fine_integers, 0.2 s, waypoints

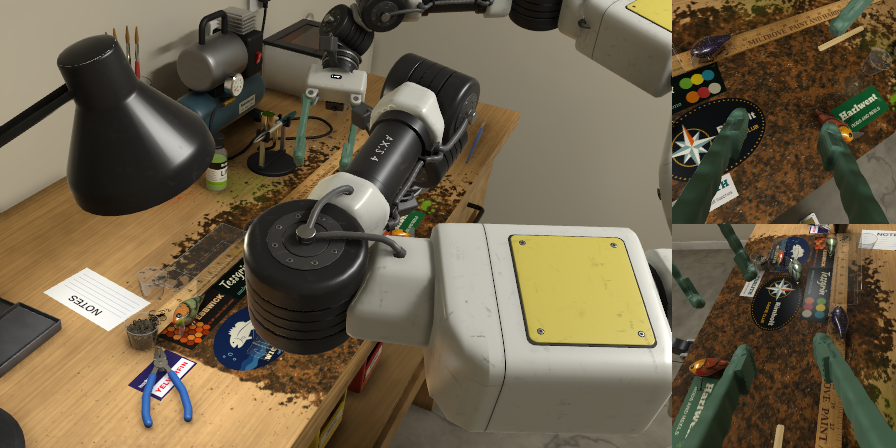R 679 -98 106, -25 78 -57, 95 30 -1, 58. L 564 13 94, 46 -44 -77, -61 -79 9, 70. Camera 244 898 671, 31 -78 -54, -90 -42 9
67912,-9813,10595,-13499,-18271,-6962,5830,56360,1298,9434,25709,-8363,8721,7028

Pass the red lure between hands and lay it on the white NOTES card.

67941,-9768,10635,-13535,-18298,-6954,5830,55723,-320,9302,27178,-6562,7848,7028
